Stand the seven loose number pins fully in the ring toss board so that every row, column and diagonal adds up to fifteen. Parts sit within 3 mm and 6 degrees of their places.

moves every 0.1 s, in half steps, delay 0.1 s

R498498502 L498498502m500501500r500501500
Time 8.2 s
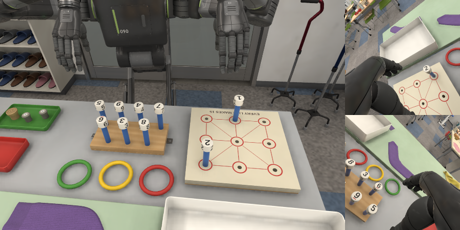C542 R427591416500600500501500400096t515488623i521606624m504606625r487607622l472604602e350562453 L528582395500600500499500600096t515512623i521394624m504394625r487393622l472396602e573578467

R485498505 L487506505t500494501i500506501m500506500r500506500l500504502
R463498509 L469522510t500489501i500511501m500512500r500512500l500509504
R435498513 L448540515t500488501i500512501m500512500r500512500
R414498517 L430556518t500487500i500512500m500512500r500512500l500504502
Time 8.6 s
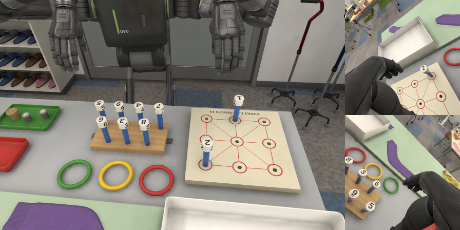C542 R420591418500600500501500400096t515488623i521606624m504606625r487607622l472604602e345564457 L523587396500600500499500600082t515502624i521405626m504405625r488404622l472403606e572580466

R400498520 L418566521t500488500i500511500m500512500r500512500l501506503
R394498521 L415568521t500488500i500511500m500512500r500512500l501510503
R392498522 L415570521t500498500i500501500m500504500r500506500l500510502
R394498521 L416570521t500490500i500504500m500501500r500504500l500509501
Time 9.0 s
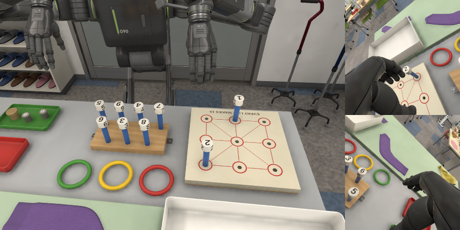C542 R402590421500600500501500400096t515488623i521606624m504606625r487607622l472604602e333568468 L509599400500600500499500600057t515489624i521417626m504417625r488417622l473412609e570584463

R396498521 L416572521t500499500m500503500r500502500l500502500e467524466
R400498520 L416570521t500497500i500504500m500505500r500504500l500505500e462522465
R410498520 L420570520t500498500i500504500m500505500
R424498517 L424570519t500490499i500505500m500501500l500503500
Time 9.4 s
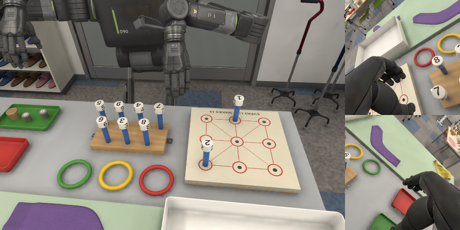C542 R379590425500600500501500400096t515488623i521606624m504606625r487607622l472604602e320577489 L490615404500600500499500600050t515486625i521420626m504421625r488421622l473420609e561590454

R442498514 L442572516t501479496i500511498m500504499
R459496508 L467570511t500498500i500502500m500502500
R477496507 L489562506t500507501i500497500m500501500
L498546502t499512502
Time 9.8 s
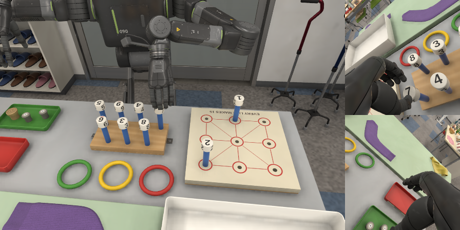C542 R370591427500600500501500400096t515488623i521606624m504606625r487607622l472604602e317580497 L481630406500600500499500600038t515478624i521425625m504424625r488422622l473420609e556598451

L502528502m500499500
R500498502 L502512502
hold
hold
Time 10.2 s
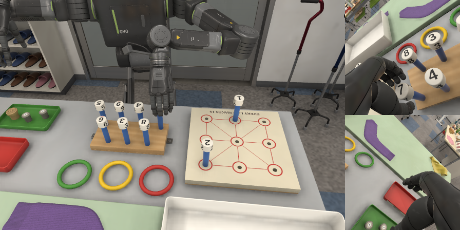C542 R369591427500600500501500400096t515488623i521606624m504606625r487607622l472604602e317580497 L481634406500600500499500600046t515484625i521422625m504423625r488422622l473420609e556600452

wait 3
R505496503 L503496504
R505494503 L505496503
hold
hold
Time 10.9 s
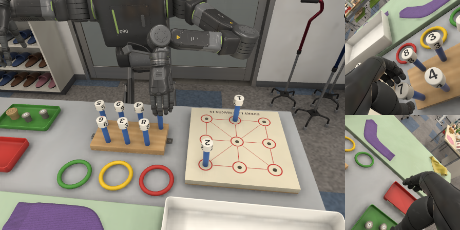C542 R370590427500600500501500400096t515488623i521606624m504606625r487607622l472604602e317580497 L481633406500600500499500600046t515484625i521422625m504423625r488422622l473420609e557600452

hold
Lt501490500i500508500m500508500
Lt502488500i500507501m500508501
Li500507500m500508500
Li500506500m500506500
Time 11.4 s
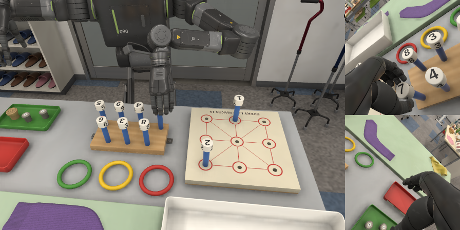C542 R370590427500600500501500400096t515488623i521606624m504606625r487607622l472604602e317580497 L481633406500600500499500600033t516476625i521428626m504428626r488422622l473420609e557600452

Lt500497500m500505499
Lt500495499i500507499m500508498
Lt500492499i500508499m500509498
Lt500489497i500510498m500509497
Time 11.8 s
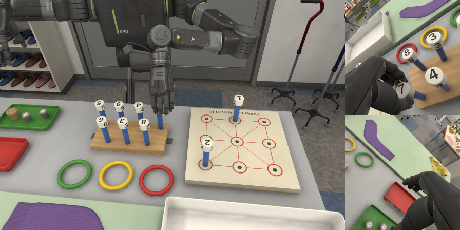C542 R370590427500600500501500400096t515488623i521606624m504606625r487607622l472604602e317580497 L481633406500600500499500600027t517475625i521433626m504434626r488422622l473420609e557600452

Lt500487497i500509498
Lt499486497m500506497
hold
hold
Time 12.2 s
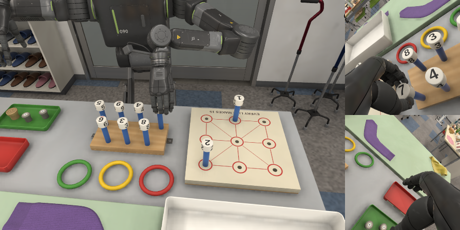C542 R370590427500600500501500400096t515488623i521606624m504606625r487607622l472604602e317580497 L481633406500600500499500600025t516476625i522435626m503435625r488422622l473420609e557600452

L502478502
L504458501e499474496
L517440494e508464500
L538436486
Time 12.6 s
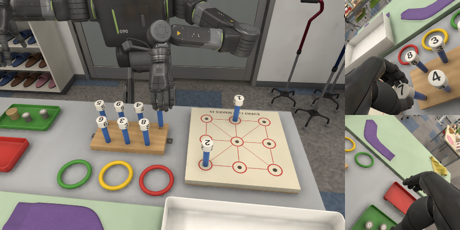C542 R370590427500600500501500400096t515488623i521606624m504606625r487607622l472604602e317579497 L482628406500600500499500600025t516475625i522435626m503435625r488422622l473420609e557598452

L567454476
L587476468
L601492463
L600496461
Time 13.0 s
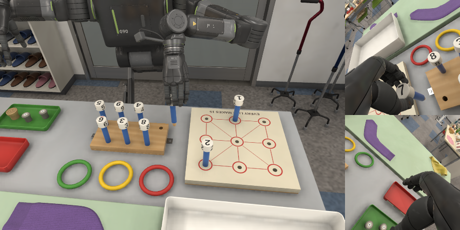C542 R370590427500600500501500400096t515488623i521606624m504606625r487607622l472604602e317580497 L498621400500600500499500600025t516475625i522435626m503435625r488422622l473420609e566594459

L596496462
L591498465e535494542
L580506470
L563514477
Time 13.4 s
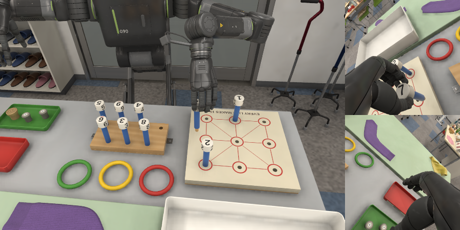C542 R370590427500600500501500400096t515488623i521606624m504606625r487607622l472604602e317579497 L514621393500600501499499600025t516475625i522435626m503435625r488422622l473420609e572593466

L536524489
L517524494
L506516499
hold
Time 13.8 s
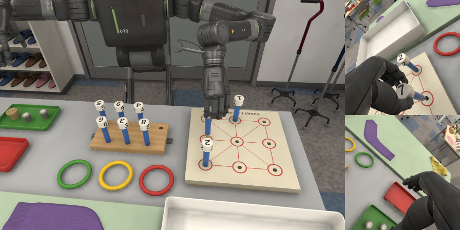C542 R370590427500600500501500400096t515488623i521606624m504606625r487607622l472604602e317579497 L521626390500600500499500600025t516475625i522435626m503435625r488422622l473420609e575595470

hold
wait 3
L498498502
hold
hold
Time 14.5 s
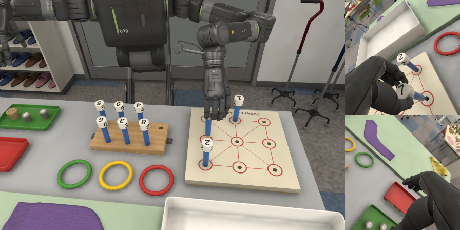C542 R370590427500600500501500400096t515488623i521606624m504606625r487607622l472604602e317579497 L521626390500600500499500600025t516475625i522435626m503435625r488422622l473420609e575595470

hold
L498500502
L495502503
L495504503
L495504503
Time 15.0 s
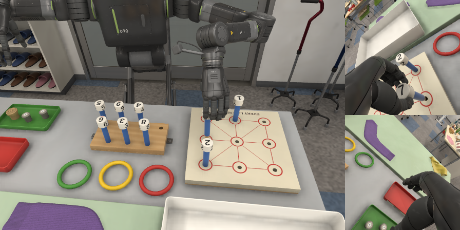C542 R370590427500600500501500400096t515488623i521606624m504606625r487607622l472604602e317579497 L520626390500600500499500600025t516475625i522435626m503435625r488422622l473420609e575595470

L498504502
L498506502
L500508502
L500508502
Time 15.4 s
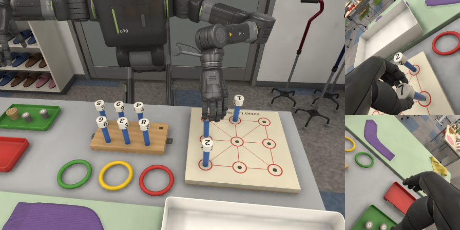C542 R370590427500600500501500400096t515488623i521606624m504606625r487607622l472604602e317579497 L520628390500600500499500600025t516475625i522435626m503435625r488422622l473420609e575596470

L502508502
L502508502
L502510502500502500500
L502510500500504500500
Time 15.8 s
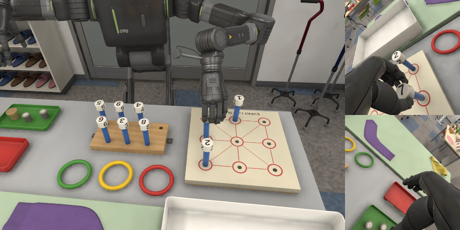C542 R370590427500600500501500400096t515488623i521606624m504606625r487607622l472604602e317579497 L520630390500600500499500600025t516475625i522435626m503435625r488422622l473420609e575597470

L502510500500504500500
L502508502500504500500
L502506502498504500500
hold
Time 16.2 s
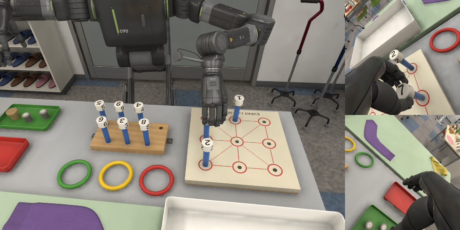C542 R370590427500600500501500400096t515488623i521606624m504606625r487607622l472604602e317579497 L520632390500600500502500600025t516475625i522435626m503435625r488422622l473420609e575597471

hold
hold
Lt497509499i500492500m500492500
Lt496518498i500493499m500493499
Lt496519498i499494499
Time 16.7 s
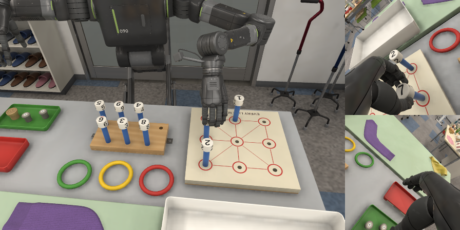C542 R370590427500600500501500400096t515488623i521606624m504606625r487607622l472604602e317579497 L520633390500600500503500600027t515476625i522434626m503434625r488422622l473420609e576598471

Lt498510499i500491500m500492500
Lt500497501i500493501
Lt501491501m501495501
Li500499500
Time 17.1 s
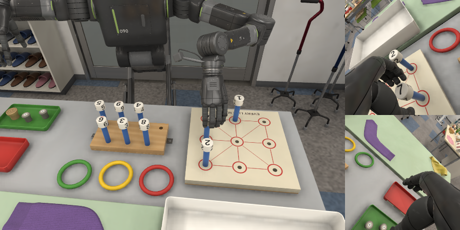C542 R370590427500600500501500400096t515488623i521606624m504606625r487607622l472604602e317579497 L520633390500600500503500600053t512491624i521423625m503424624r488422622l473420609e576598471

Lt501495500
hold
hold
L498470502t500499500
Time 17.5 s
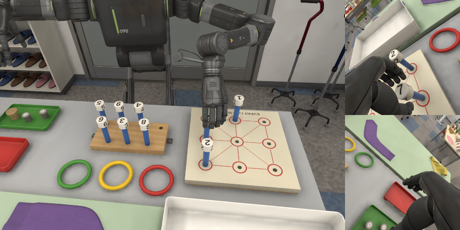C542 R370590427500600500501500400096t515488623i521606624m504606625r487607622l472604602e317579497 L520633390500600500503500600046t513483624i521422625m504422625r488422622l473420609e576598471

L492446502
L459440500e479476466
L422458499502498500500e458482443
L395476495e441490430
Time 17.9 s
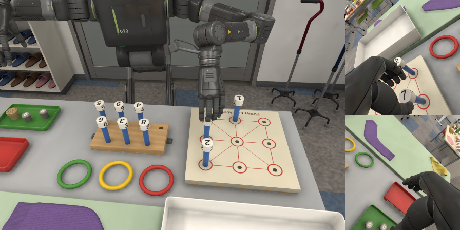C542 R370590427500600500501500400096t515488623i521606624m504606625r487607622l472604602e317579497 L515624390500600500503500600046t513483624i521422625m504422625r488422622l473420609e574595468

L385490495500496500500e430496428
L381500495
L379500498
L381500497500498500500
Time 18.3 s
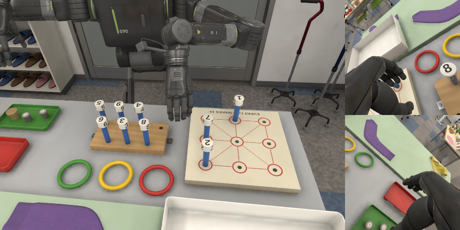C542 R370590427500600500501500400096t515488623i521606624m504606625r487607622l472604602e317579497 L492623388500600500500500600046t513483624i521422625m504422625r488422622l473420609e561594454

L389506498500496500500
L418526498
L449548498e462518483
L480554500
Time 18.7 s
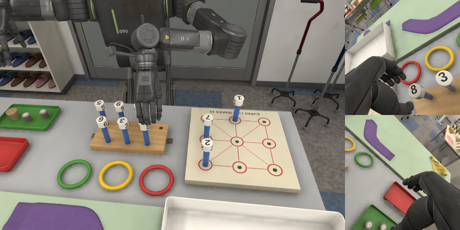C542 R369590427500600500501500400096t515488623i521606624m504606625r487607622l472604602e317579497 L472626388500600501499499600046t513483624i521422625m504422625r488422622l473420609e544595443

L496540501
L502522502
L501508504
hold
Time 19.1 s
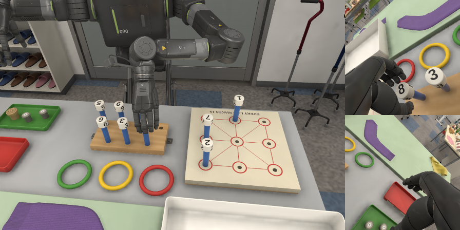C542 R370590427500600500501500400096t515488623i521606624m504606625r487607622l472604602e317579497 L470634387500600500499500600046t513483624i521422625m504422625r488422622l473420609e542599443

hold
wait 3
L504498501
hold
hold
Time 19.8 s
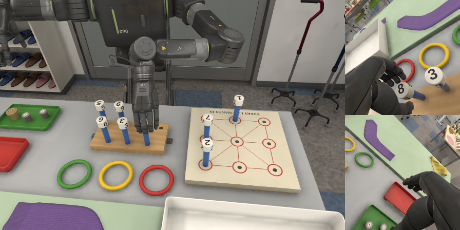C542 R370590427500600500501500400096t515488623i521606624m504606625r487607622l472604602e317579497 L470634388500600500499500600046t513483624i521422625m504422625r488422622l473420609e542599443

hold
Lt501488500i500508501m500508501
hold
Li500508500m500508500
Li500506499m500506499
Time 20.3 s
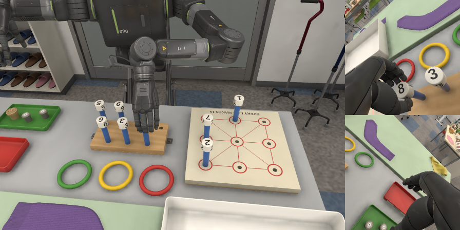C542 R370590427500600500501500400096t515488623i521606624m504606625r487607622l472604602e317579497 L470634388500600500499500600029t514473625i521429626m504429626r488422622l473420609e543599443

Lt501497499i499508498m500507499
Lt501495499i499511497m500509498
Lt502492498i499511497m500510498
Lt502488497i499510497m500509497
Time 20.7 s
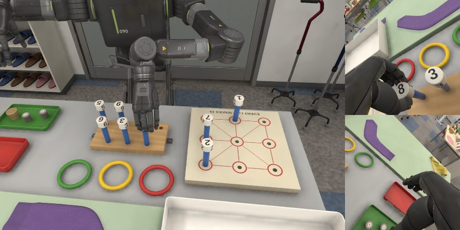C542 R370590427500600500501500400096t515488623i521606624m504606625r487607622l472604602e317579497 L470634388500600500499500600027t514475625i521433625m504433626r488422622l473420609e543599443

Lt502485497i500509498
Lt502481496i500507499m500505497
hold
hold
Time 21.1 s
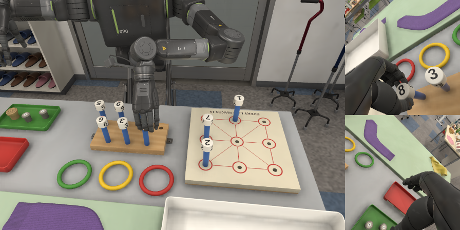C542 R370590427500600500501500400096t515488623i521606624m504606625r487607622l472604602e317579497 L470634388500600500499500600026t516476625i521435625m504436625r488422622l473420609e543599443

hold
L502474502
L506450501
L522424500
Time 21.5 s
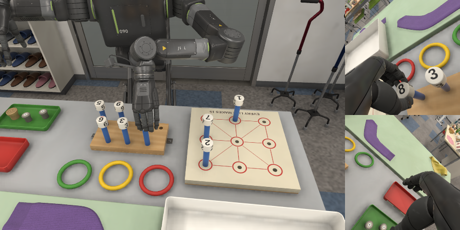C542 R370590427500600500501500400096t515488623i521606624m504606625r487607622l472604602e317579497 L470633388500600501499499600025t516474625i521433626m503434625r488422622l473420609e543598443

L543412501
L572412502e545456520
L593424504e559462531
L601432506e565470538
